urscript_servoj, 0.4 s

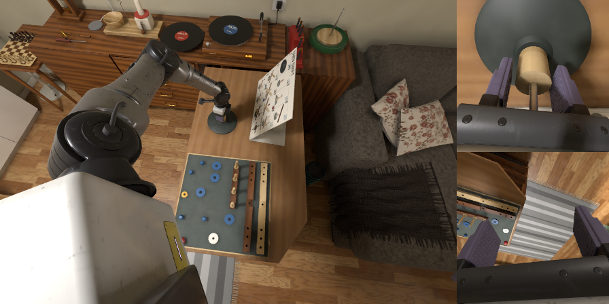R joints 89 46 -81 98 90 -98 52, 545 -251 513, 0 0 -100, 0 -100 0, 94. L joints 44 63 -95 64 90 -39 -41, 380 579 71, 0 0 -100, 69 73 0, 49. Torso joints 543. Base. Head 66 68. Camera 183 52 907, 15 35 -93, 91 -41 0
servoj([1.5546, 0.8101, -1.4197, 1.7102, 1.5784, -1.7101, 0.9000]) # right
rq_move(0) # right
servoj([0.7622, 1.1019, -1.6592, 1.1252, 1.5763, -0.6850, -0.7193]) # left
rq_move(123) # left
set_torso([0.543])
set_base([0.000, 0.000, 0.0000])
set_head([1.1505, 1.1810])

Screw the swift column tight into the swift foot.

servoj([1.5559, 0.8094, -1.4193, 1.7091, 1.5791, -1.7113, 0.8995]) # right
servoj([0.7713, 1.1031, -1.6711, 1.1269, 1.5833, -0.6802, 0.1800]) # left
set_torso([0.542])
set_base([0.000, 0.000, -0.0003])
set_head([1.1486, 1.1810])
